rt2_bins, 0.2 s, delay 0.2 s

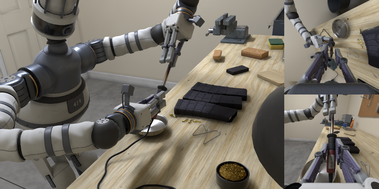R 478 -70 116, 4 99 -9, 100 -3 9, 20. L 471 48 196, 3 -76 -65, 34 62 -71, 18. Camera 853 -731 499, -48 76 -43, 86 50 -9

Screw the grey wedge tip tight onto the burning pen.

0 127 128 128 128 116 117 255 129 127 129 133 185 176 217
